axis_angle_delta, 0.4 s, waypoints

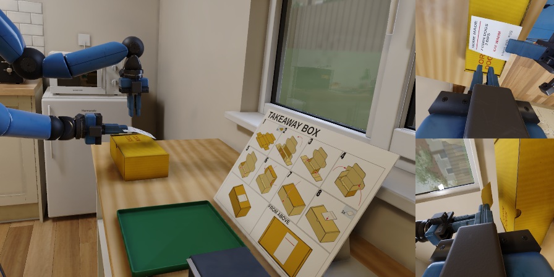R 564 82 134, 100 -7 -5, -5 0 -100, 0. L 618 138 178, 4 0 -100, -100 6 -4, 13. Base. Camera 259 -1004 417, 49 83 -26, 87 -49 7

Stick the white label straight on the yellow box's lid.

right position: 0.0 -0.2 -0.1; rotation: 0.40 0.45 0.80 0.3
left position: 0.0 -0.3 0.0; rotation: 0.96 -0.27 -0.02 0.1
base: 0.0 0.0 0.0
